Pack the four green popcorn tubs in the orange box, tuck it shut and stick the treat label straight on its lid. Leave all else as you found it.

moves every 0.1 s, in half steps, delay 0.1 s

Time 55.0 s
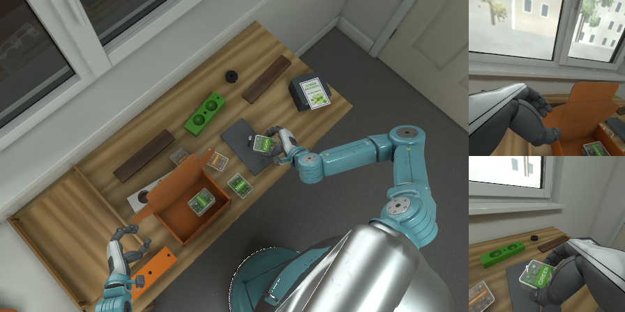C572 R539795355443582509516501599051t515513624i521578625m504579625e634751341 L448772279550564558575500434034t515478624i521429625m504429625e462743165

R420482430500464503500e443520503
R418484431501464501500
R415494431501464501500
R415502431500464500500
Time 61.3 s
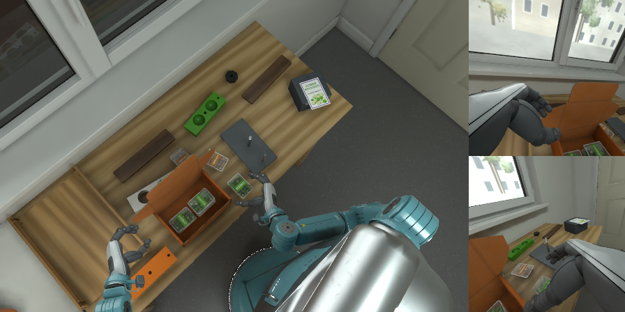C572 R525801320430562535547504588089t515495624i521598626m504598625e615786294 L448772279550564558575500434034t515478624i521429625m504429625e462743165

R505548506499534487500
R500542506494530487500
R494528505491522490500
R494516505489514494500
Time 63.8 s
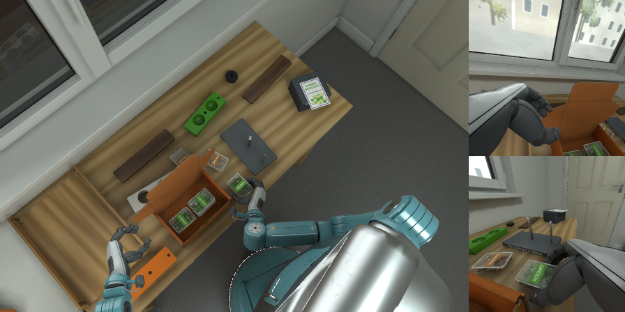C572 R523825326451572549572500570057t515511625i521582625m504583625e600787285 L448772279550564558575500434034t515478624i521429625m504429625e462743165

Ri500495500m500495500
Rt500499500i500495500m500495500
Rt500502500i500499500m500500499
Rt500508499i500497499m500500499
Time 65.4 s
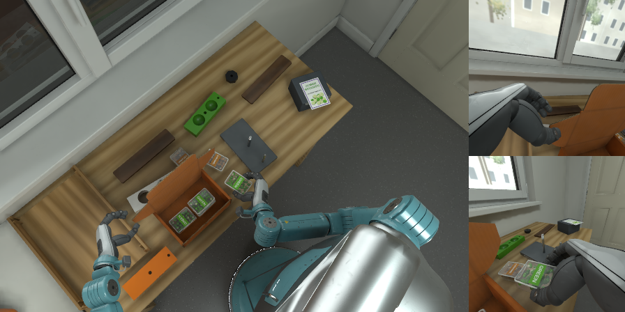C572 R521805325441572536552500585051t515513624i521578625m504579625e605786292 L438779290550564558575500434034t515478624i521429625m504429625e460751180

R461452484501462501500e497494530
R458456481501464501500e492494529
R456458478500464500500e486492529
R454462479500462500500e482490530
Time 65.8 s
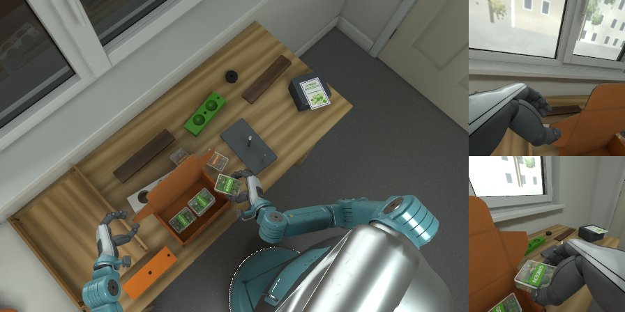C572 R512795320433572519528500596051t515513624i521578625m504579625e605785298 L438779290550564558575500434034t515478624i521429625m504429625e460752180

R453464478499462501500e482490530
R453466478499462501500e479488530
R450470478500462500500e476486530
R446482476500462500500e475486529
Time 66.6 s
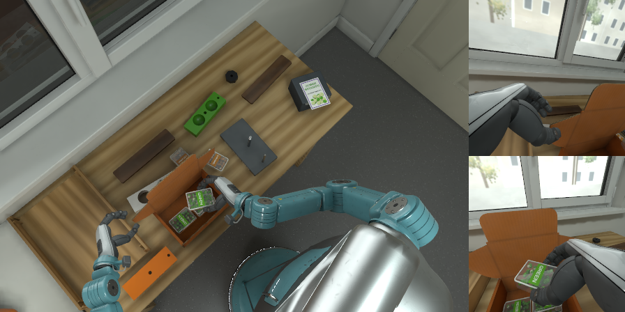C572 R490788309433572481473500596051t515513624i521578625m504579625e596780310 L438779290550564558575500434034t515478624i521429625m504429625e460751180

R454540479500462500500
R456544481500462500500
R458548484500462500500
R461550484499464501500e477476529
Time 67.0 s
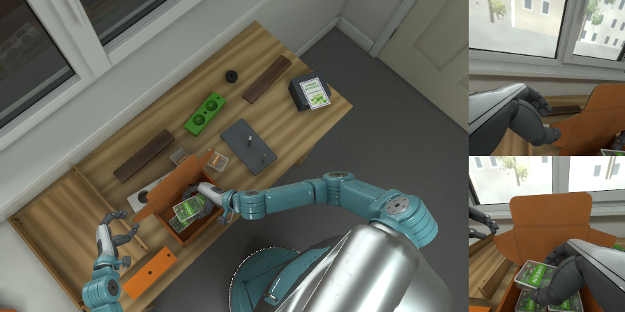C572 R480796304441572464447500585051t515513624i521578625m504579625e592777315 L438779290550564558575500434034t515478624i521429625m504429625e460751180

R467544487499470501500
R478532493500478500500
R487518495500486500500
R496508498
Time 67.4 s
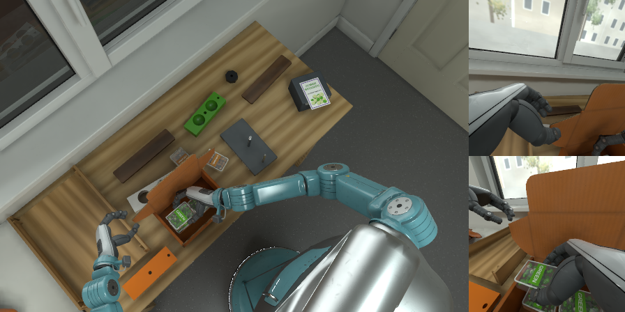C572 R474804301450572453431500573051t515513624i521578625m504579625e588773320 L438779290550564558575500434034t515478624i521429625m504429625e460751180

hold
Rt501512499
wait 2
R500512500
R501524501
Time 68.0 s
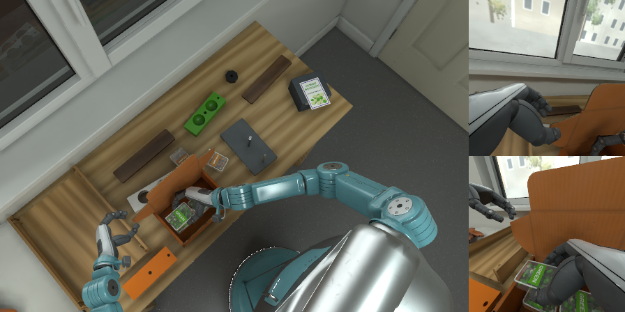C572 R474804301450572452430500572051t515513624i521578625m504579625e587772321 L438779290550564558575500434034t515478624i521429625m504429625e460751180

R500542500
R500554500
R500552500
R501538499
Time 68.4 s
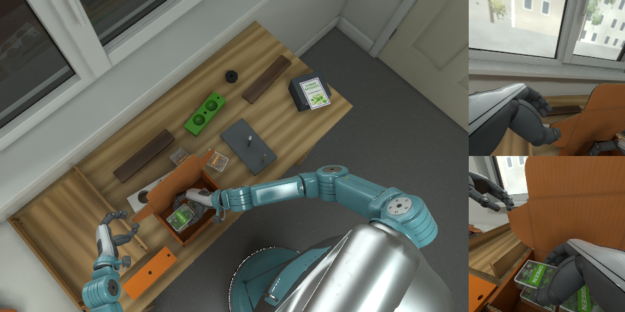C572 R474812301450572452431500572051t515513624i521578625m504579625e587774318 L438779290550564558575500434034t515478624i521429625m504429625e460751180

R501522499
R500512500
hold
hold
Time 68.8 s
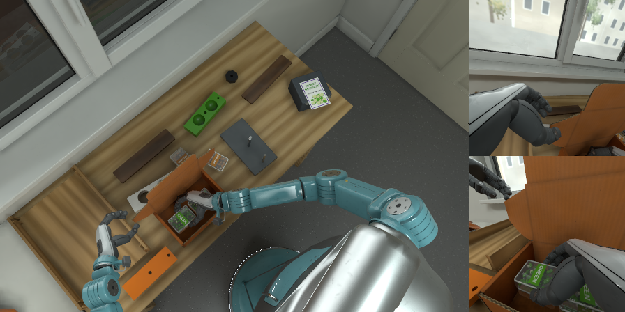C572 R474818301450572452430500572051t515513624i521578625m504579625e587775316 L438779290550564558575500434034t515478624i521429625m504429625e460751180

hold
hold
hold
R501502501
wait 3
Rt500506500i500496500m500498500
R500500500t499500500i499500500m500499500
R500498500t500499500i500501500m500501500
Rt500499500i500502500m500502500
R500492500t500498500i500502500m500503500
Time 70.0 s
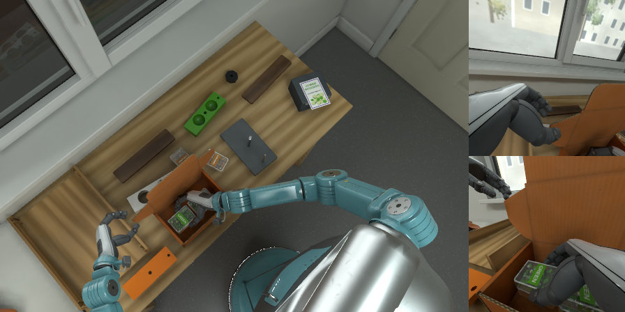C572 R474818301450572452431500572053t516511624i521579625m504579626e587775316 L438779290550564558575500434034t515478624i521429625m504429625e460751180

R500480500t500497500i500503500m500503500
R501456499t500496500i500506500m500506500e503492519
R504434499500500503500i500505500e507488526
R514416506498500507500e518488532
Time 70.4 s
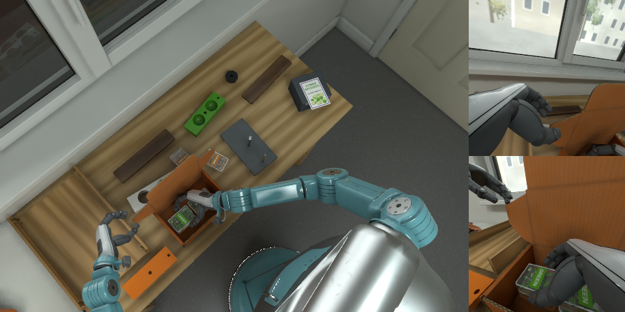C572 R475814301450572452431500572060t516508625i521583625m504583626e588774318 L438779290550564558575500434034t515478624i521429625m504429625e460751180

R526410514495500510500e532486535
R541414527495502510500t499500500
R552422539495502507500
R560434548497504506500
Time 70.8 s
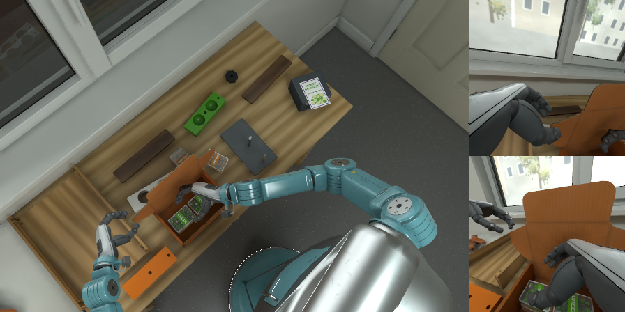C572 R480795304445568451431497573065t516507625i521586625m504587626e594771325 L438779290550564558575500434034t515478624i521429625m504429625e460751180

R564440555497504506500
R564444558497504503500
R562446562499504501500e564456547
R556448568501506501500e560448545
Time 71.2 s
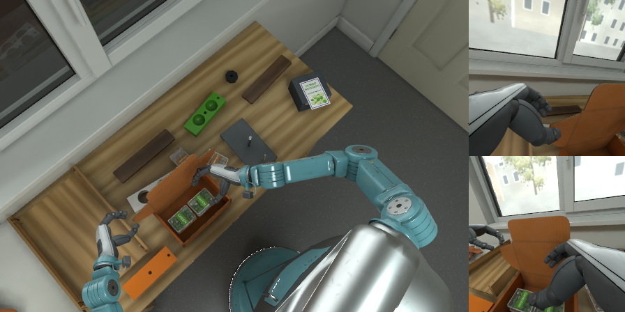C572 R493782315442565451434496575065t515507625i521586625m504587626e608766333 L438779290550564558575500434034t515478624i521429625m504429625e460751180

R547452576
R531466585501502501500
R513484594
R489512592499502499500
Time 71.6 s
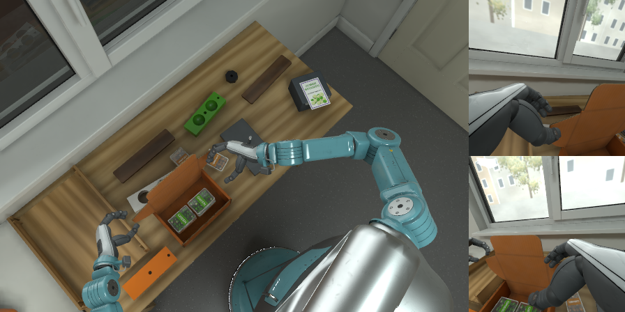C572 R503772331440565454436495577065t515507625i521586625m504587626e620755342 L438779290550564558575500434034t515478624i521429625m504429625e460751180

R474534581496502498500
R478538558494502497500
R488530535494502497500
R498516515
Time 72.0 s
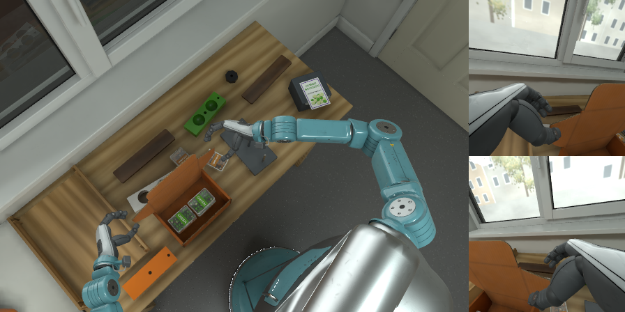C572 R500777348440564453437498577065t515507625i521586625m504587626e617751345 L438779290550564558575500434034t515478624i521429625m504429625e460751180

R501506504499500499500
R500502500
hold
Rt500502500i500497500m500497500 Lt500497500i500502500m500502500
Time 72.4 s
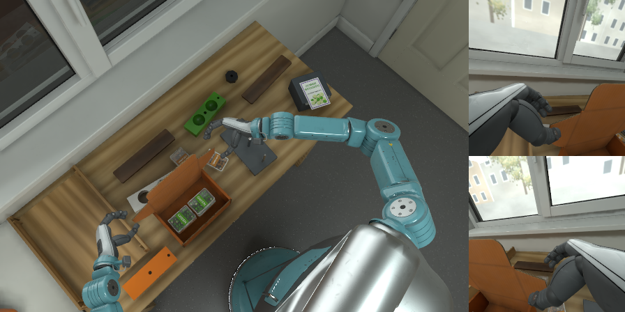C572 R499779350441564452437500578065t515507625i521586625m504587626e616751345 L438779290550564558575500434034t515478624i521429625m504429625e460751180

R496504496t500505500i500495500m500495500 L504504504t500495500i500504500m500504500
R490510492i500495500m500495500 L508510509m500504500
R484518488t500504500i500495500m500495500 L513518515t500496500i500504500m500504500
R480524483t500504500i500495500m500495500 L518524519t500496500i500504500m500504500
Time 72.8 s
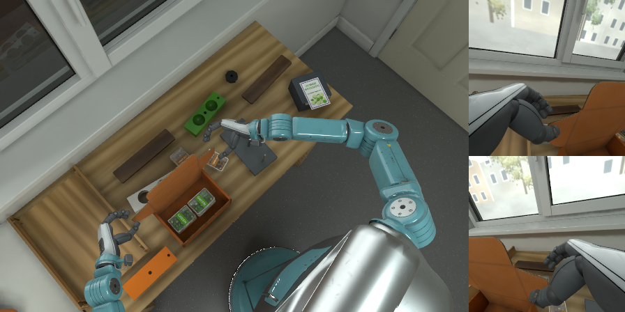C572 R498780349441564452437500578056t515511625i521581625m504582626e615751345 L439780292550564558575500434026t515473624i521433625m504433625e461752180

R478524482t500504500i500495500m500495500 L519524521t500496500i500504500m500504500
R481520485t500504500i500495500m500494500 L518520519t500496500i500504500m500504500
R488514490t500504500i500495500m500494500 L511514515t500496500i500504500m500504500
R493510493t500504500i500495500m500494500 L505510509t500496500i500504500m500504500
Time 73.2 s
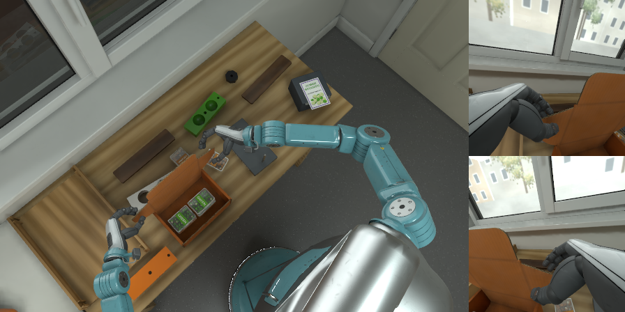C572 R494785345441564452437500578045t515516625i521575625m504575626e611755343 L443785296550564558575500434016t515468624i521438625m504438625e462755183

Rt500504500i500495500m500494500 L503504503t500496500i500504500m500505500
Rt500505500i500495500m500494500 Lt500496500i500504500m500505500
Rt500505500i500495500m500494500 Lt500496500i500505500m500505500
R500500500t500505500i500495500m500494500 Lt500496500i500505500m500505500
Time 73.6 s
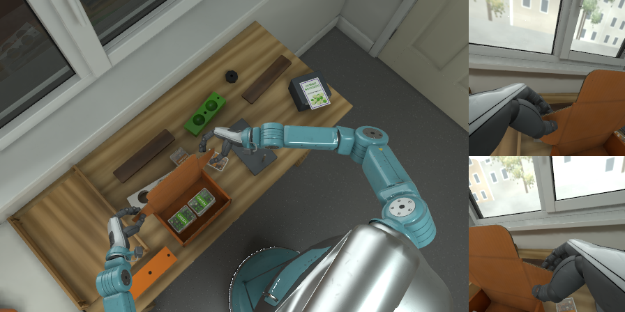C572 R493786345441564452437500578032t515521625i521569625m504567626e610756342 L443786297550564558575500434006t516464624i521442625m504444625e462756184

Rt500505500i500495500m500494500 Lt500496500i500505500m500505500
Rt500505500i500495500m500494500 Lt499500500i500504500m500501500
Rt500505500i500495500m500494500 Lt500491497i499505498m500503498
Rt500506500i500495500m500494500 Lt502481492i499510495m501506496
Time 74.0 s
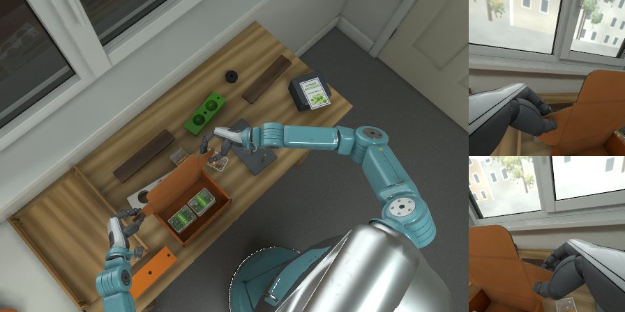C572 R493786345441564452437500578020t515527625i521562625m504560626e610756342 L443786296550564558575500434001t515463625i521447626m504446626e462756184

Rt500506500i500495500m500494500 Lt503474488i499514492m501508495
Rt500506500i500494500m500494500 Lt503476489i499514493
Rt500506500i500494500m500497499 Lm500509496
Rt500506500i500494500m500500499
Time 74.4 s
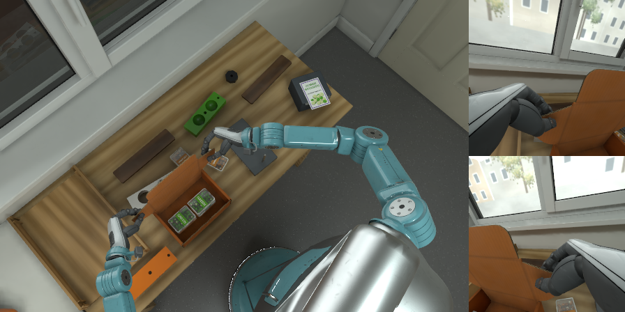C572 R493786345441564452437500578006t516534625i521556626m504553626e610756342 L443786296550564558575500434000t515459624i521448625m505446625e462756184

Rt500506499
Rt500502499i500498499m500499499
Rt500510496i500493496m500495498
R500500500500502500500t502519493i499487494m500492497 L500500500500498500500
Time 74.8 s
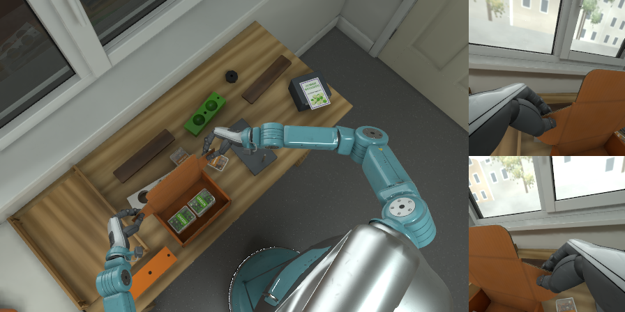C572 R493786345441564452437500578001t515537624i521552626m504553625e610756342 L443786297550564558575500434000t515459624i520448625m504447625e462756184

R502500496500506500500t503525489i498483492m501491496 L503500497500494500500
R506500492500512500500i498484493 L507500493500486500500
R509500483500524500500 L515500489499476499500
R512500478500534500500e509548459 L523500487499468499500
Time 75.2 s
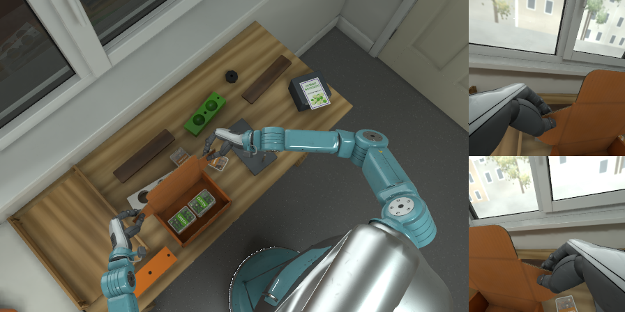C572 R494786344438565456442500582000t516539624i522551625m505552625e611758340 L444786296546565561580500440000t515459624i520448625m504446625e463757183

R511498474500538500500m499491495 L527500489500462500500
R508500471500538500500 L529500493501460499500
R503500468499538501500 L531500496501460499500
R497500464499540501500 L534500502501462499500m501511494
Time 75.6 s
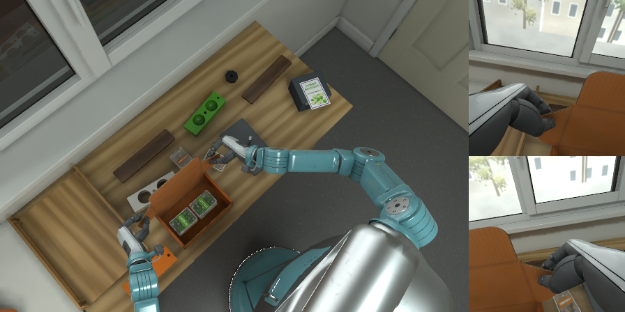C572 R496786340428565475467500594000t514540624i522551625m503553625e612768331 L448786293528565571593500464000t514459623i520448625m504445626e472765179

R493500463499540501500 L536500507501462499500
R489500461499538501500 L538500512501462499500
R485502462500536500500t505522490i497483491m502490495e445528437 L535502514501462499500i500517492e571546551
R482502465500538500500e441520438 L535502517501462499500i500517493m500508496e568538557
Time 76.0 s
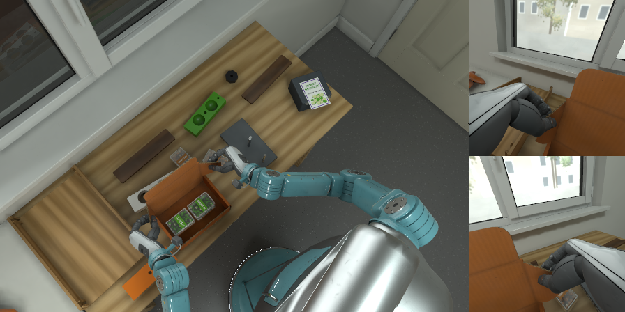C572 R496786335424565497496500600000t515540623i522552625m503553625e605778317 L452786293506565576600500492000t517459624i520445625m505448624e487778185

R477502466499538501500e435516438 L536500521501464499500
R477502466500534503500t502523490m501493497e438510441 L536502521500466500500t498477490m500505498
R488506463504524504500e461508452 L538506512504476502500
R499512457505514506500e490510463 L541512500507488505500e537510499
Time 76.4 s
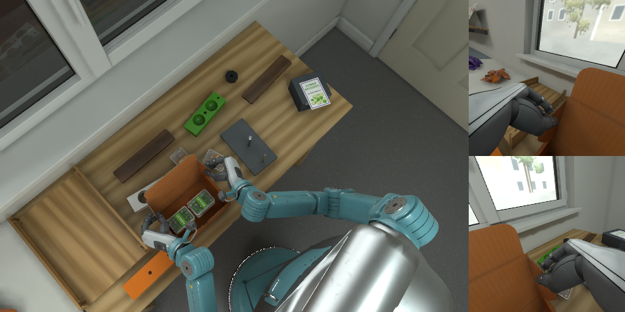C572 R494786332425564519524499597000t518539624i524554626m504550624e593781305 L456786295483564575598501521000t520459624i525444626m504449624e501784197

R509522457508504509500 L543522491510498508500e526506469
R515528457509496510500 L542530486511504509500e526504452
R517536460509494510500 L540534485511506509500t497478490m500507497e529502449
R516542461508492509500 L539540486511508509500
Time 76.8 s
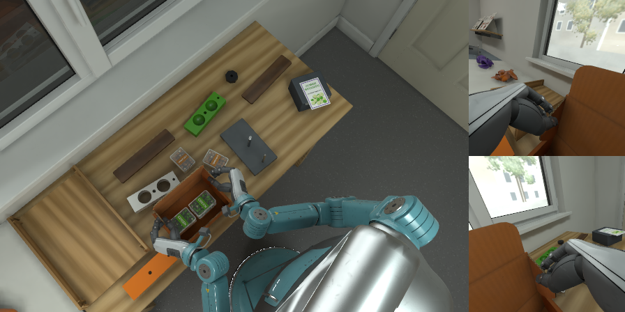C572 R498789326423557529531494595000t519539624i525554626m504550625e595784299 L462789290474557578596506528000t520459624i525443626m504448625e508786192

R514546465507492507500t499523490i495479490 L533544489510508508500
R510548469507492507500 L529546493508508506500
R507548475508494506500 L526548496508508506500t497478490i495520491m501506496
R507550480508494506500t499522491i499479491 L523548498507508507500
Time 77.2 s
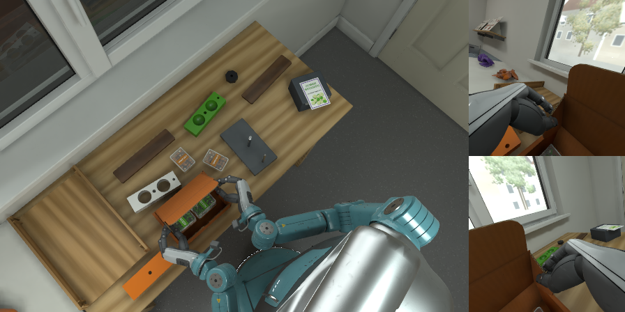C572 R502796321418548532531489595000t518540623i520555626m504552625e603785296 L466796286470548583595511528000t519459624i525443626m504449625e514785183

R505548482505492506500 L521544500507508507500e508498485
R504548483504492504500 L521542502505508506500t495476489i490520491m500503498e503498489
R499540487503494503500t498521491m501490494 L517536504501508504500
R496528490 L512522508
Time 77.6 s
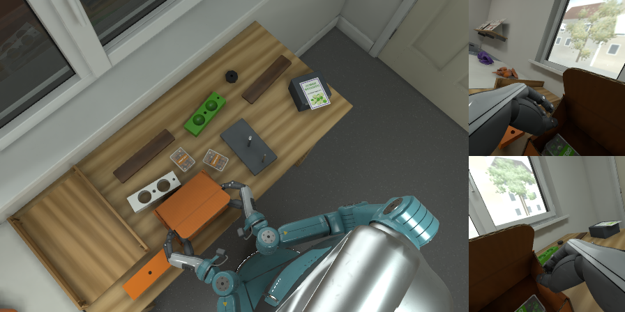C572 R505803319416542535531484594000t518540624i519556626m504553626e607786295 L469804284469541586595515528000t518460624i526444626m504449624e517785179

R490508492493494495500 L507506510493506495500
R486492494485494487500 L505490514488504487500
R482476501475494479500e483496508 L501474518478504479500
R480470505470494473500e473496511 L496468520472504472500
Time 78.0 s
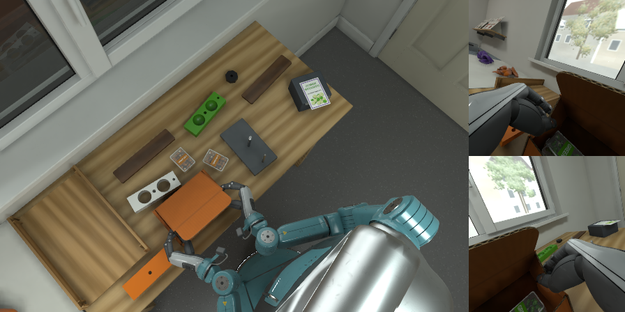C572 R504803319418547533531488594000t518540624i519556626m505553626e606786294 L469803285471547584596512527000t516460624i523443626m504448624e517785180

R478468506469494472500t497520491e463494510 L493468520470506470500
R480472505471492475500 L493472520473506473500t501477490m500506498
R484484501482492484500 L501484516482506484500
L507498510492506491500
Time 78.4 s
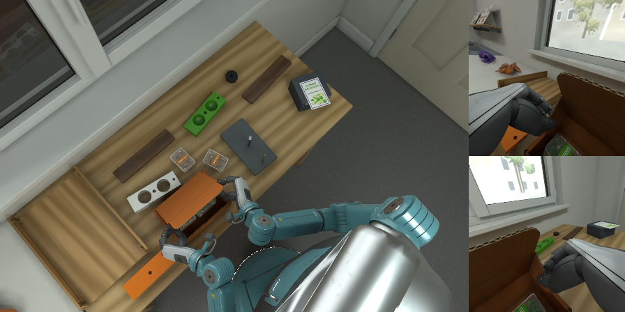C572 R502797321428565522530500596000t518540624i519556626m505553626e599785295 L467796287481565573597499526000t516460624i523444626m504448624e512786188

hold
hold
R497502497t497516494i501482493m500492496 L503504503t501482492i497516493m501504498
R500502500t499505498i501494498m500497499 L499504499t500494498i499506498m500501499
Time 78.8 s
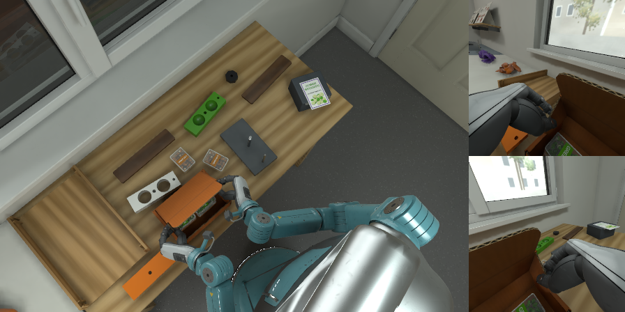C572 R502797321429567521529501596000t517540624i519556626m505553625e598785295 L467796287482566573597498526000t516460624i523444626m504449625e512786190

R500504500t500499500i499501500m500501500 L499506499t500501500i500499500m500499500
R499504499t500499500i498502500m500502500 L500504500t500501500i501498500m500498500
Rt500499500i499502500m500503500 L501504501t500501500i501498500m500498500
R500502500t500498500i499502500m500503500 Lt500502500i500498500m500497500
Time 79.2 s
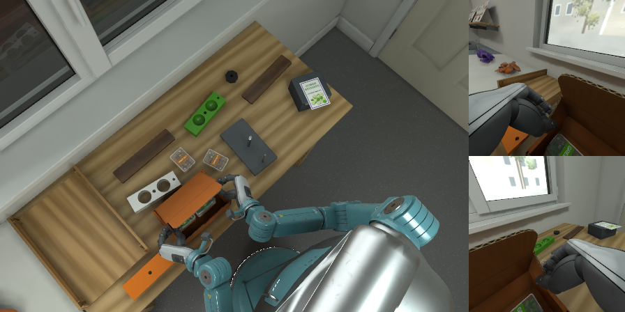C572 R503797321428567520528502596004t518537624i519558627m505554625e599785296 L466796286483567573597498524003t516463624i523442626m504447624e511786188

R500500500499498499500t499494500i499506499m500507500 Lt499505500i500495500m500493501
Rt499488500i501512498m500509500 L500500500t499511500i500489499m500488501
R503498500t498486500i501513499m499513500 L499498496t499515500i498486499m500484501
R510496499t499491500i501508500 L501496489t500517500i498485500m500483500
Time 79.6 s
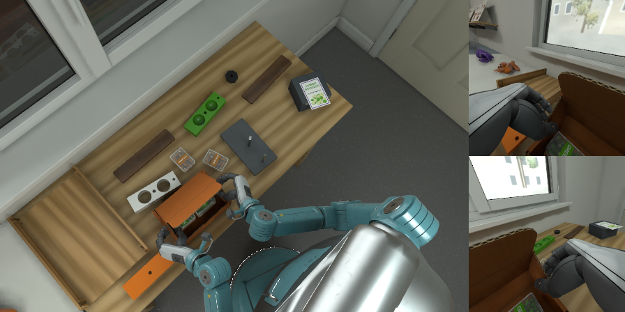C572 R503797321428567518527502596021t517529624i519566625m505563625e600785296 L466797286484567573597498524019t515470625i523434625m504437625e511786188

R523496493t499496500i502503500m499507500 L508496476t500518500i499485500m500482500
R535496485 L516496464t500512500e503494462
R548496478 L521494449i500495500
R556494479e551502500 L518492440
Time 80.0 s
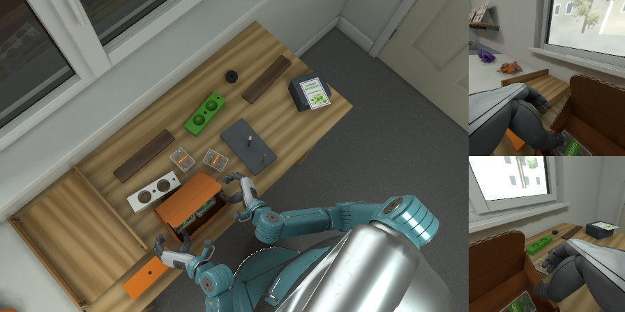C572 R508796319428567518527502596034t515523624i521572625m504571625e603785296 L468796280484567573597498524056t515489625i522417625m504418625e511785184

R561488499501492499500e566496521 L493486436499502490500
R560482521504482499500e576486545 L463482445500504479500
R542478540506474500500e578474564 L433480483498510472500
R522474551510468502500e569462578 L417480524497514467500
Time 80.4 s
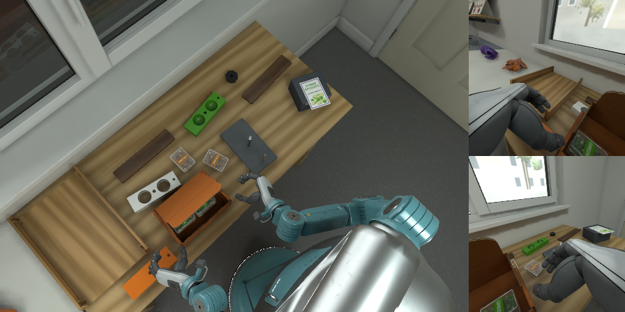C572 R521793320427567513518500598034t515522624i521572625m504572625e617785300 L465793268492568573597488521058t515490625i521417626m504417625e508781171

R503470557513466505500e554456580 L411480557494518467500
R490466555515466508500e542454576 L416480574493522469500
R488456543517466509500e535452568 L431478587491526470500
R494448529519468509500e534450561 L453482594493528471500
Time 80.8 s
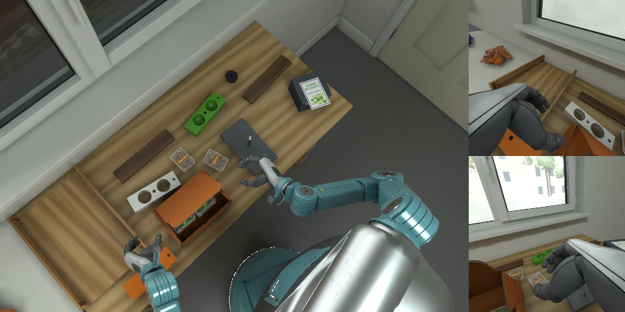C572 R521786331423564501494490599034t515522624i521572625m504572625e629776316 L448789281519570569594466509058t515490625i521417626m504417625e486777183

R500444508521468508500 L487498599496528471500
R501442489521468508500 L520516599497526470500
R494446473518468508500 L540528594497524470500
R486450464518468508500 L548534589496522469500
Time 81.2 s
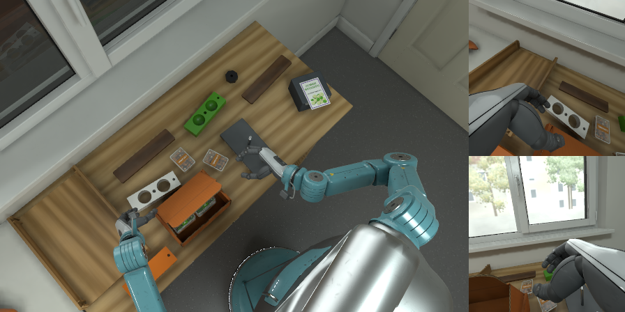C572 R520774331420560492472475593034t515522624i521572625m504572625e635766327 L448789301547565560584447492058t515490625i521417626m504417625e475771205

R479454459519468509500 L551536583497522467500
R475458458519468509500 L554538578499520466500
R471462453519468509500 L555538569500520467500e503470568
R465466450521468511500 L554538562500518470500e501466564
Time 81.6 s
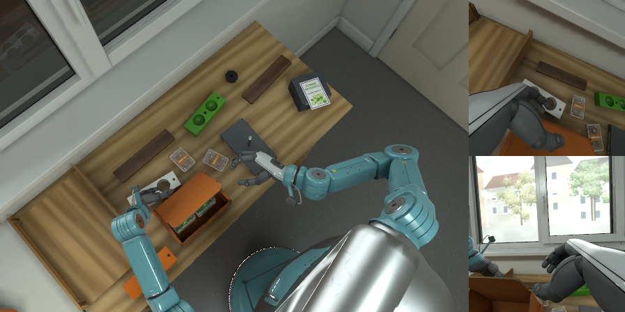C572 R516764321420557481454461579034t515522624i521572625m504572625e635762331 L460796318570552549566428481058t515490625i521417626m504417625e477767223

R457474444518468511500 L539530546500512476500
R450482440517468509500e447504516 L527522530499508484500
R442496434515468511500e437510508 L513510515499504493500
R438508429512468510500e435516500 L504504504
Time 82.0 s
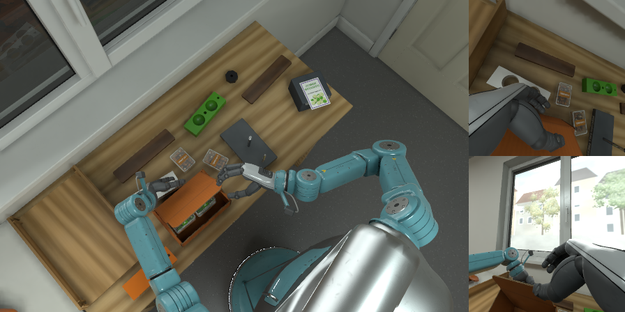C572 R506759309421554470441447560034t515522624i521572625m504572625e626762334 L468801326581540542552418476058t515490625i521417626m504417625e478760235

R450514443507476507500e446516495
R466514463503484506500
R484508482
hold
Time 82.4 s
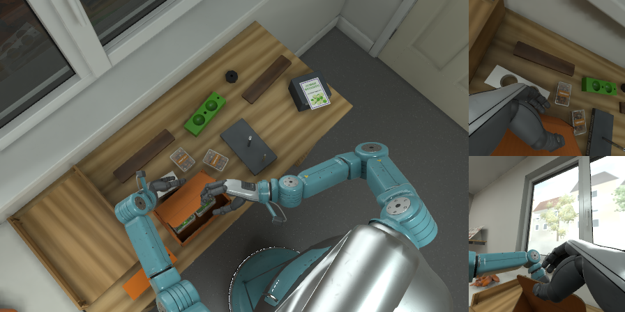C572 R497762298424552461435441548034t515522624i521572625m504572625e615765334 L468801326582540542552418476058t515490625i521417626m504417625e478760236

hold
hold
R494504503504502502500t500504500i500496500m500495500 L503504497
R489508502510504508500 L504506496500502500500
R487512504516504518500t500504500i500496500 L506510492
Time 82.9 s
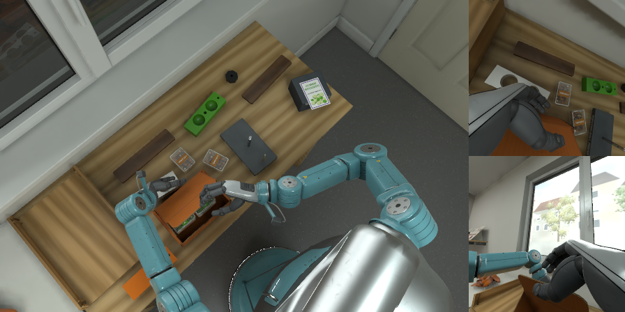C572 R496762298424552462436440548033t515523624i521571625m504571625e614766333 L468801326581540542552418476058t515490625i521417626m504417625e478760235

R491518505524502524500i500499500 L509510489499504499500
R491524508529500525500t501511498i500494499m500496499 L509510489
R491524508527500527500t500501500i500499500m500499500 L509508492
R490526509527500527500t500508498i500494499m500497499 L506506495
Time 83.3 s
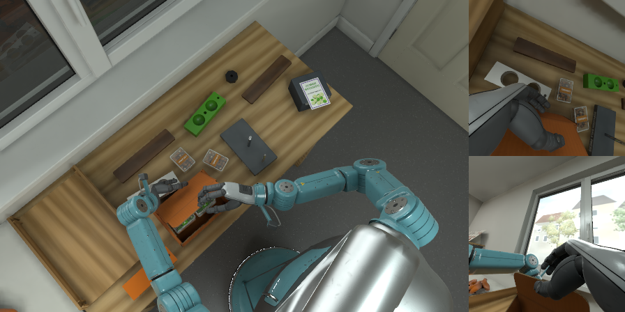C572 R493765300416545471446424537022t516529624i521566625m504566625e616775322 L470803324583540540551418476058t515490625i521417626m504417625e479762234

R492528510526500522500t499495501i500502501m500502500 L503502497
R494522508516500515500 L501500499
R494514505
R497506503
